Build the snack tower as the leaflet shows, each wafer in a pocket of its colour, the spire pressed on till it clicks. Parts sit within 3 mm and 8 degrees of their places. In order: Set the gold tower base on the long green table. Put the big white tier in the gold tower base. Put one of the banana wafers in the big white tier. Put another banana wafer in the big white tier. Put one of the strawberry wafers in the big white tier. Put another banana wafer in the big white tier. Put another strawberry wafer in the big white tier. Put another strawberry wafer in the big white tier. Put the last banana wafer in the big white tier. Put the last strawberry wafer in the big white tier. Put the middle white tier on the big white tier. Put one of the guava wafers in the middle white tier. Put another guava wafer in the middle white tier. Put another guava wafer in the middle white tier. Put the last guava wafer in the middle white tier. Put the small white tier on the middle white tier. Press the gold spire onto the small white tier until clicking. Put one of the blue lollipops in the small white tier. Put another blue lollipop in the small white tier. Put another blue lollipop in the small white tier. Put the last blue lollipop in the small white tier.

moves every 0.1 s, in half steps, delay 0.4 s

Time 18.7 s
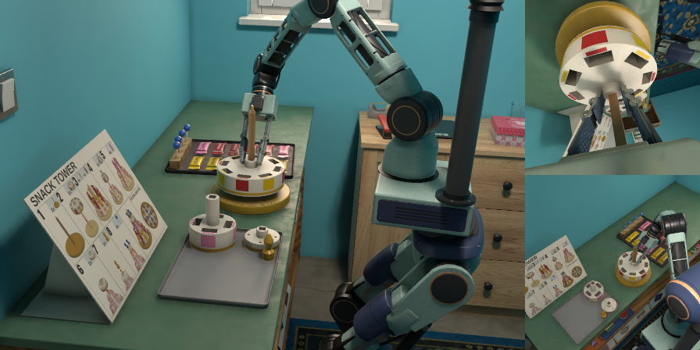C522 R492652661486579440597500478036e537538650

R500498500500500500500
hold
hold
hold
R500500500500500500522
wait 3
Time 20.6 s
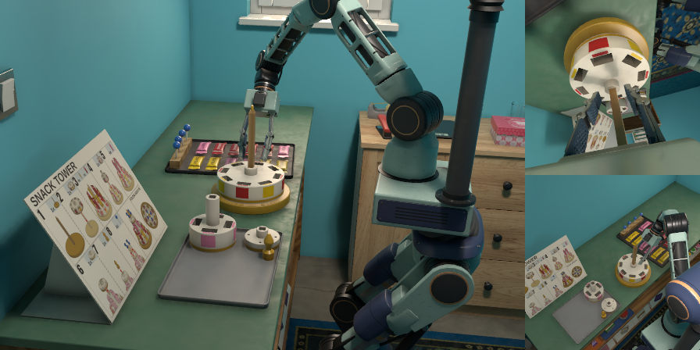C522 R493644670486581443597501478045e541536649

R396522578588492486500e419540403
R396524575588490489500e411564397
R393530573590490490500
R393530565586490492500
R408526554576492495500
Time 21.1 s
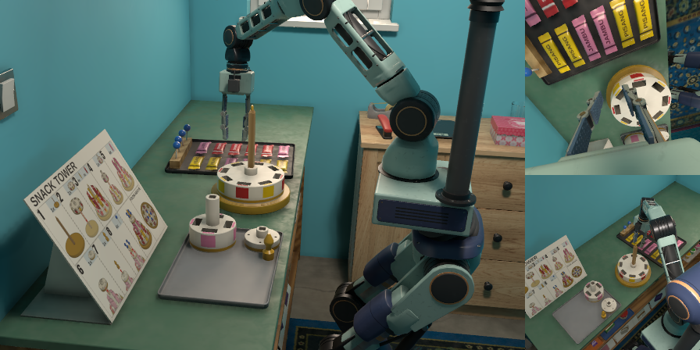C522 R474641693502600504599499484045e526539629

R430520539558492498500
R463512517531494500500
R491504505
hold
hold
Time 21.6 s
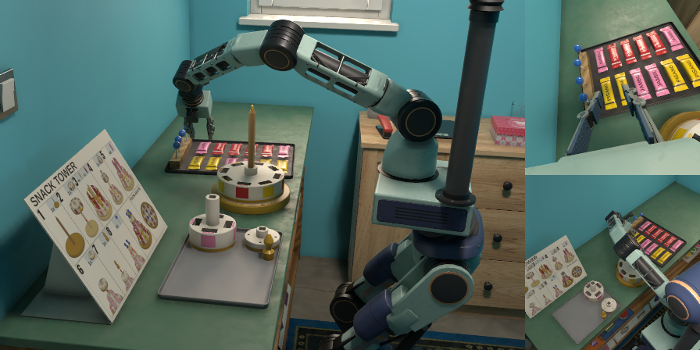C522 R448648711507570571600499491045e504570607

hold
R500500500
R500494500e500496497
R500480500e500482497
R500464500e500466500
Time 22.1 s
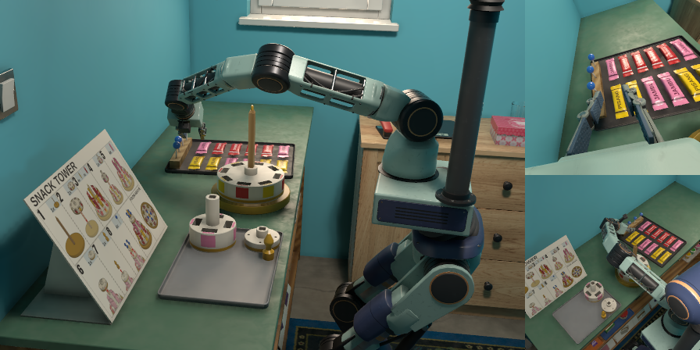C522 R445649712505564577600500493045e503572606

R500450500e502456501
R500452500e503456500
R500460500e500460500
R500462500e500460500
R500460500e500460500
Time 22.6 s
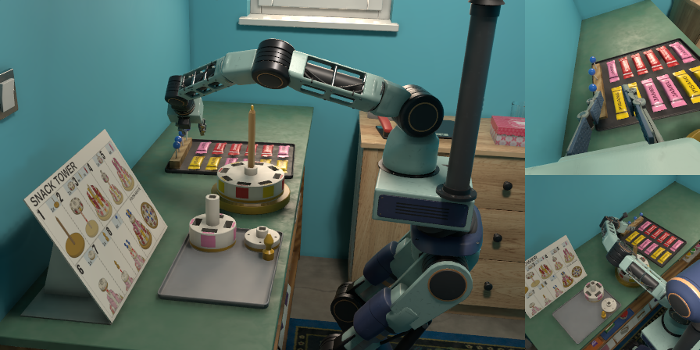C522 R445643712505564577600500493045e504566605

R500462500e500464500
R500466500e498466499
R500476500e497470500
Re497486500
hold
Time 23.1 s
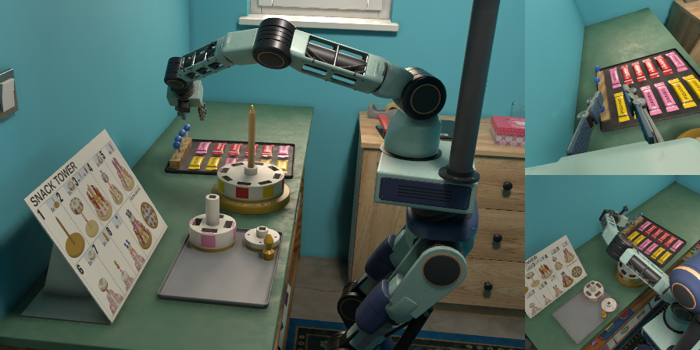C522 R445631712505564577600500493045e504555605

hold
hold
R500498500
R500512500
R500550500
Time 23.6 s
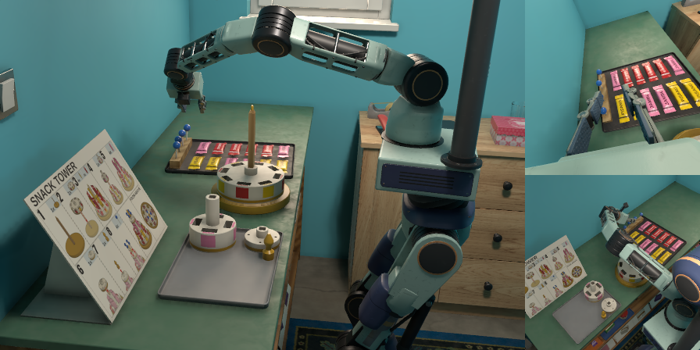C522 R445628712505564577600500493045e503551605

R500588500
R500614500
R500620500
R500608500
R498580499499500502500e494560511
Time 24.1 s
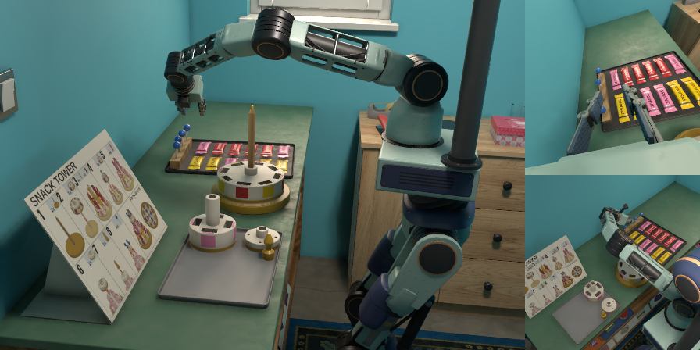C522 R445635712506564577600500493045e502557606

R500540497e499530502
R500512500e500508500
hold
hold
R504526501500500500497
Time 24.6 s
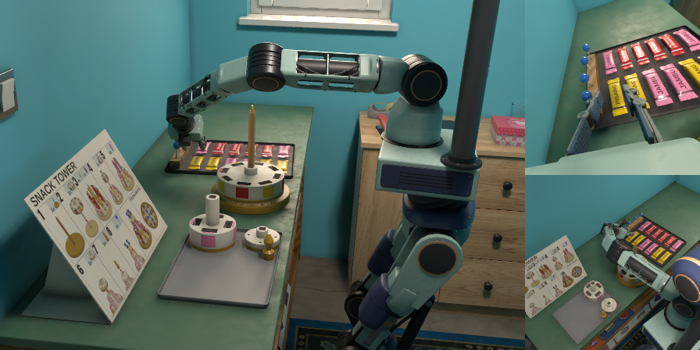C522 R445662712506564577600500492045e499575609

R507552501
R504554501
R500538500
R500520500
hold
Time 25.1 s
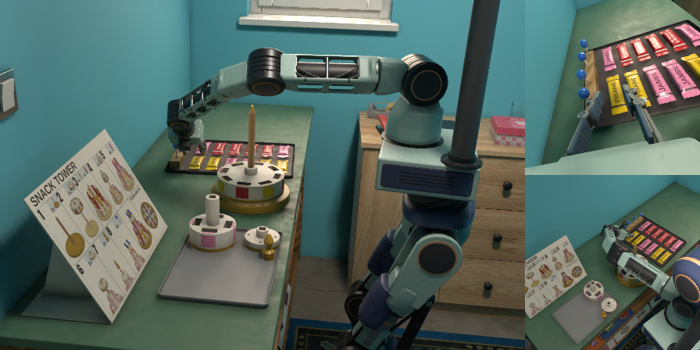C522 R445666713506564576600500492042e499579609

hold
R500500500498500499490
hold
hold
hold
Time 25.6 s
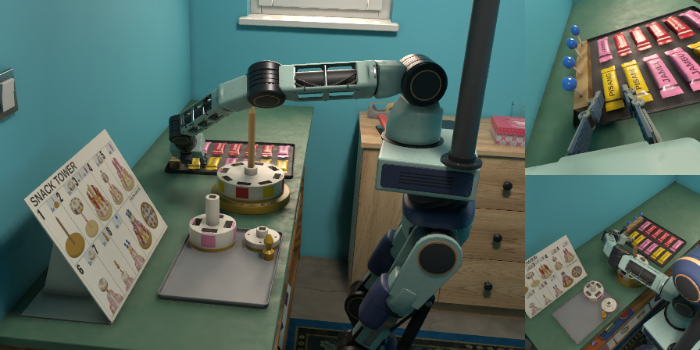C522 R446673713506564577600500493042e499583610

hold
hold
R503466497496504502500
R511430493487508503500
R535406479469518503500
R563402466451530507500e526342544
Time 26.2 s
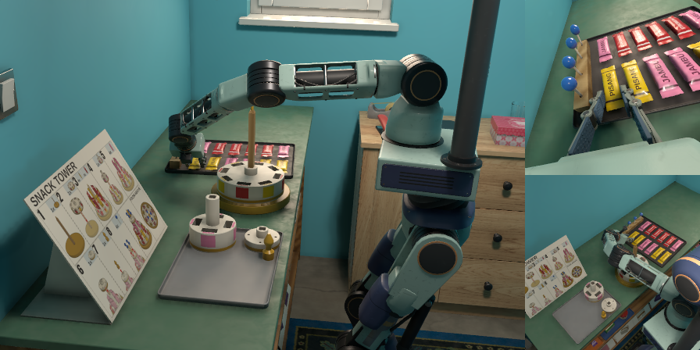C522 R446673713506565576600499493035e499583611

R582408453442536512500
R593418442437538518500
R600428437433540523500
R603434436433542526500
R603440436435542532500e613388573
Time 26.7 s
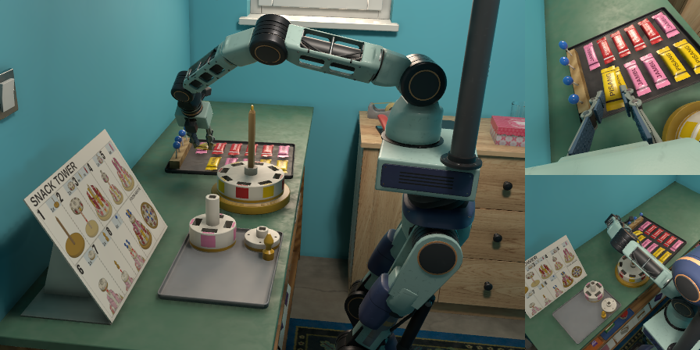C522 R458650706513586550596501473035e505548618

R601448435439540538500e620404561
R601454435445538540500
R600464440449536541500
R599480441455536543500
R590496446462532541500
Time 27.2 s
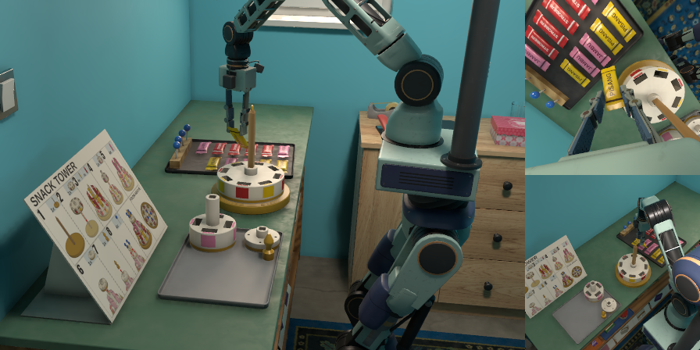C522 R486634688492599492579501438035e534513636

R563522463472524531500
R532542482482516522500e507526555
R512536494e494522536
Re498508512
hold
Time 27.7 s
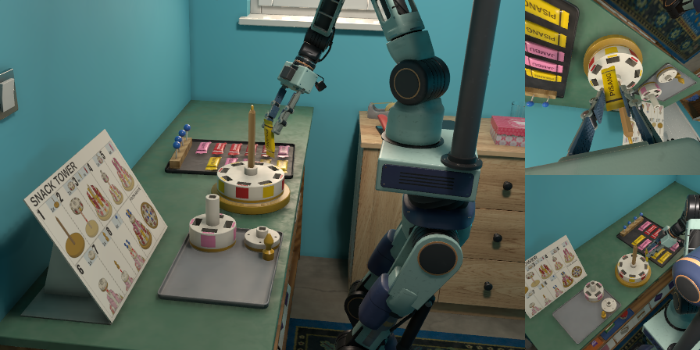C522 R509630673450580466556500417035e560503649

hold
R501506498499502502500
R501512496
R501516498
R500520500
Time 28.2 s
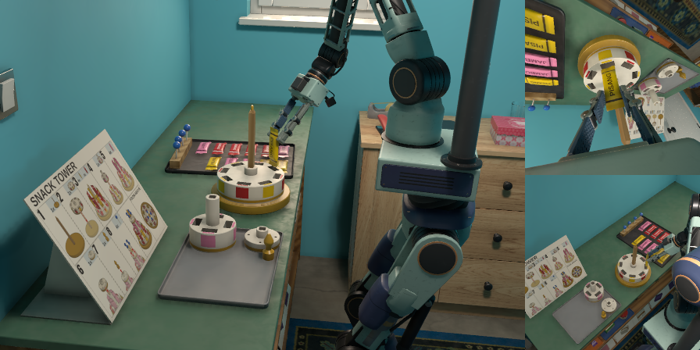C522 R511635672446577465553499415035e559505653

R500528500
R500534500
R499536502
R500536500
R500528500
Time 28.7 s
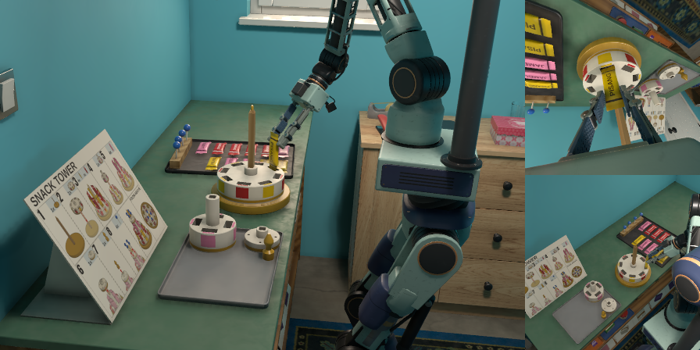C522 R511640672445576465553499415035e557509657

R500518500
R500510500
R500506500
hold
hold
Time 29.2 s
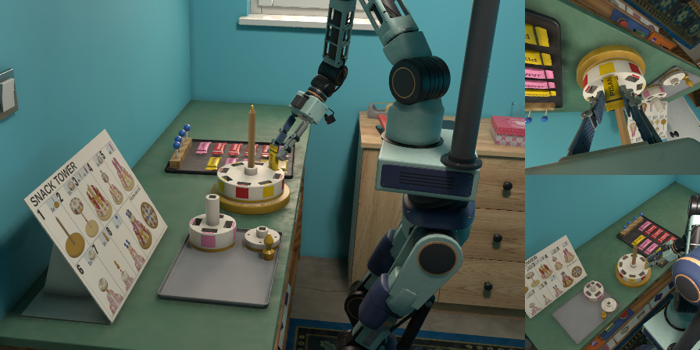C522 R511648672445576465553499415035e555514663

R500502500498500499510
hold
hold
R500498500
R509488505
R523470513
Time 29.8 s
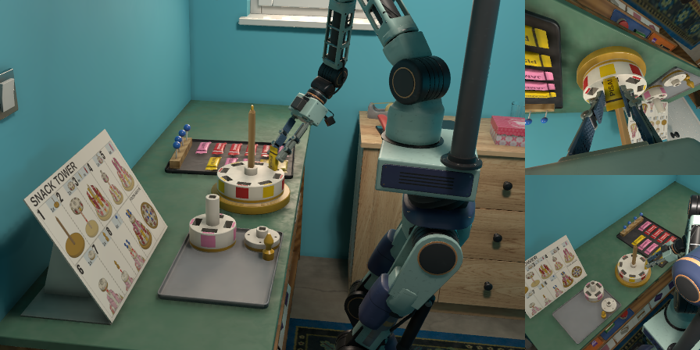C522 R511649672445576465553499415039e555515663

R528448523503496497500
R523432529508490491500
R492428529514484483500
R450430524517478475500
R419442517522474469500
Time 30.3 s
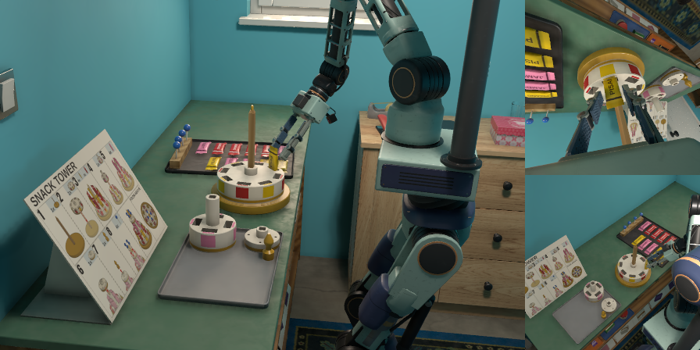C522 R514645674446576465553499415045e558511660

R405460506528470469500e440496434
R400480496532468470500e429510435
R400498486537468470500
R402516478540466473500
R404530469541466474500
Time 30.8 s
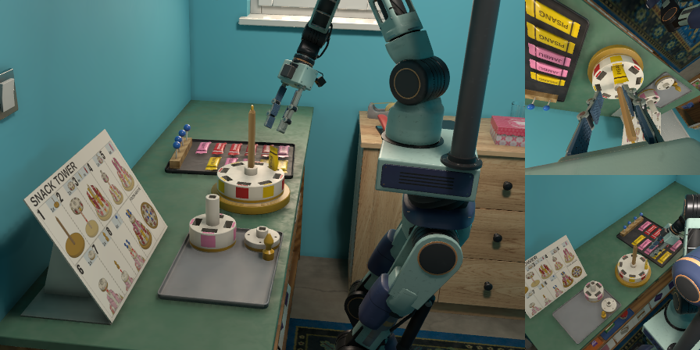C522 R504627680469590470568499426045e551503642

R409544463542466477500
R413556455542466480500
R418566452543468486500
R423574446541470487500e427580393
R428582442540472489500e434594388
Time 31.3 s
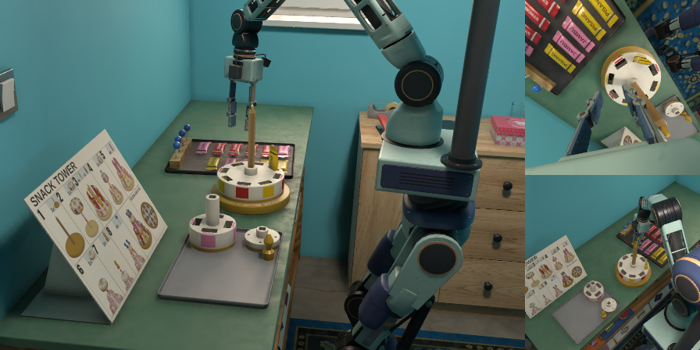C522 R478630675501600500587499451045e529513624

R430588441538472492500e447604393
R439584445534474496500e462604400
R451572453530478498500
R470550468521484499500
R487524487510492500500
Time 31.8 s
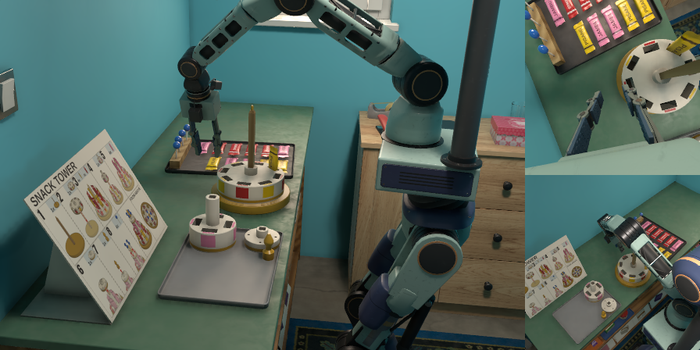C522 R456649661510592539598499478045e510536597

R497506497
hold
hold
R502502501
hold
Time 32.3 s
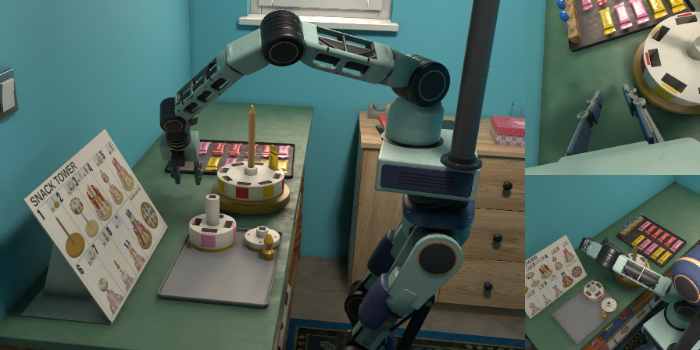C522 R447662653504582557600500492045e507551583

R503502503
hold
hold
hold
B500499500
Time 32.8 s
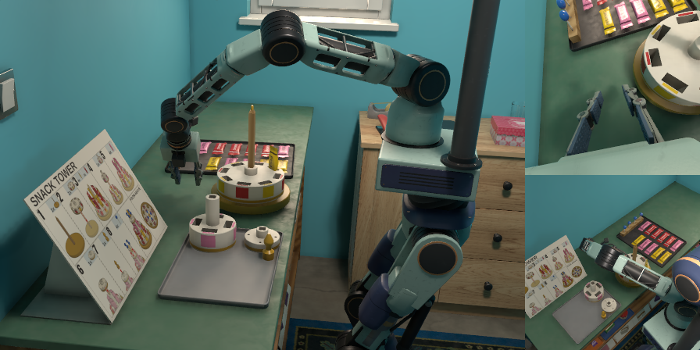C522 R447662653504582557600500492045e507551584

B500496500
B501491500
B501485500
B501481500
B501477500
B501473500
B501470500
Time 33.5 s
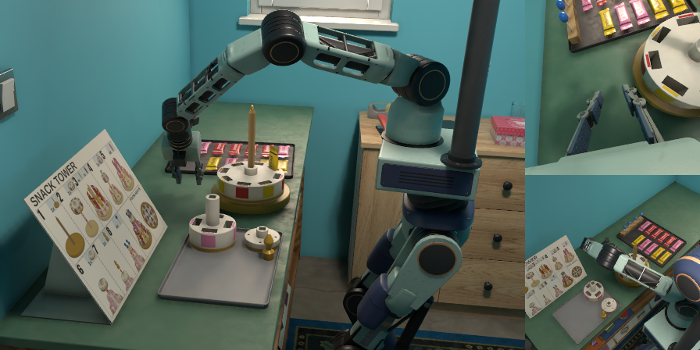C522 R447662656504582557600500492045e508551587

B502468500
B502466500
B502464500
B502463500
B502464500
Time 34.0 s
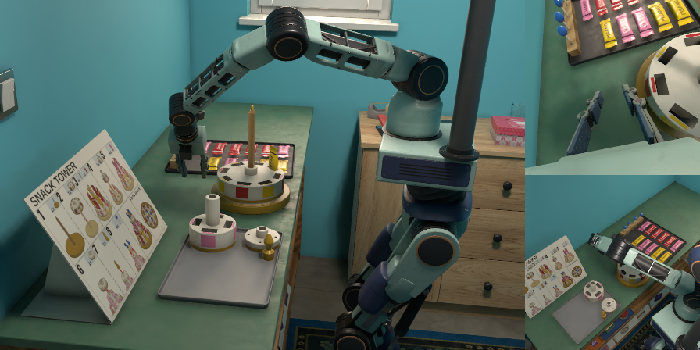C522 R450662670504582557600500492045e511551602

B502465500
B502466500
B501468500
B501470500
R500500500 B501473499
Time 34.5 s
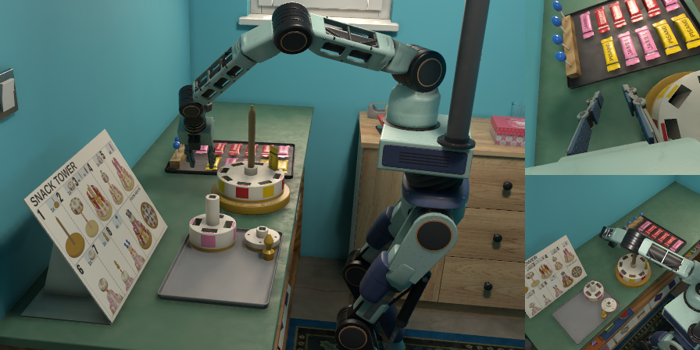C522 R454662689504582557600500492045e515551622

B502476499
B501481500
B501486501
B500491500
B500495500
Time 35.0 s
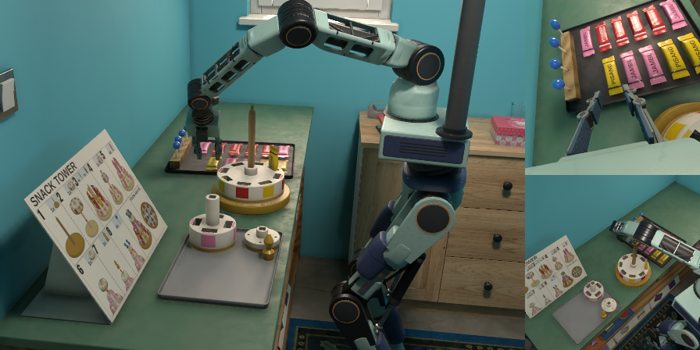C522 R458662706504582557600500492045e518551638

hold
hold
hold
hold
R500504500500500500497
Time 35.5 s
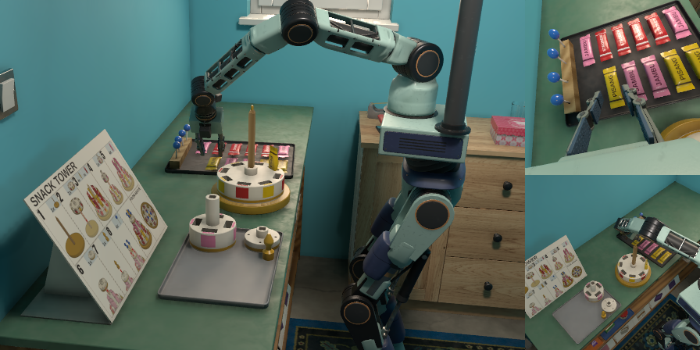C522 R459662712504582557600500492045e519551642

R502528504
R502552510
R502552507
R502538501
R500518500
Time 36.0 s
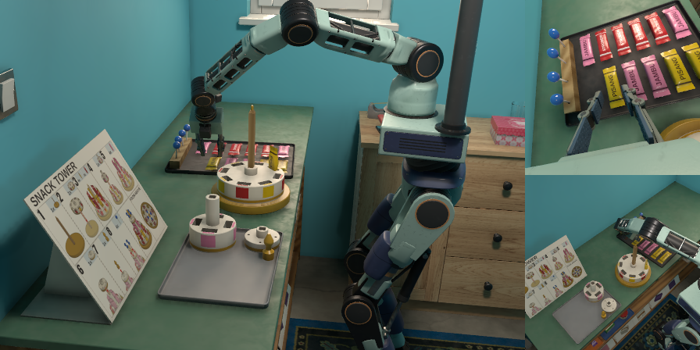C522 R459664712504582557600500492042e518552642

hold
hold
R500500500500500500489
hold
hold
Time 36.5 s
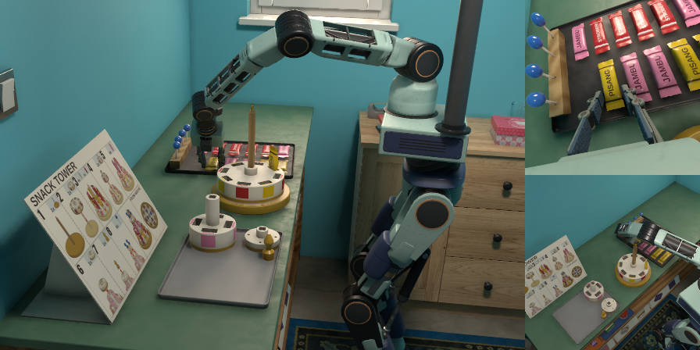C522 R459673713504582557600500492042e516559643

hold
hold
hold
hold
hold
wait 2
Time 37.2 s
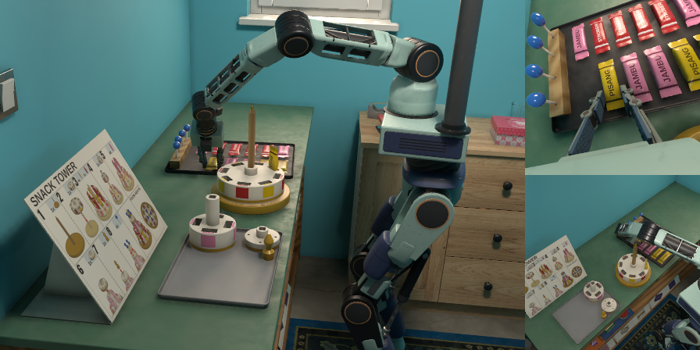C522 R459673713504582557600500492035e516559643

R500498497
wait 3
R500470500496498499500
R501440496487494500500
R509422482464486500500
R521420468444478499500
R525418459430474497500e556370650
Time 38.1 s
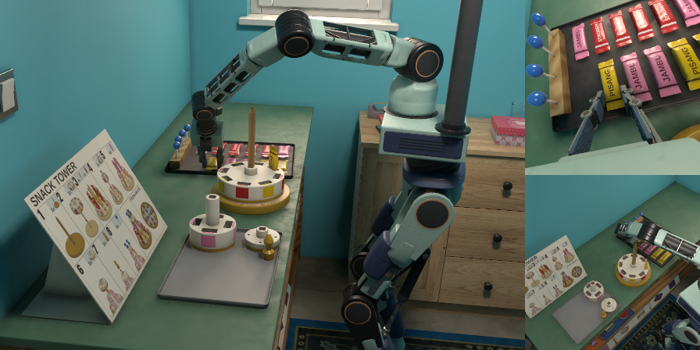C522 R459672712504582557600500493035e517556643

R529422451424472492500e555414658
R528430446423470487500
R531432443421470483500
R535438441422470478500
R536442439422470476500
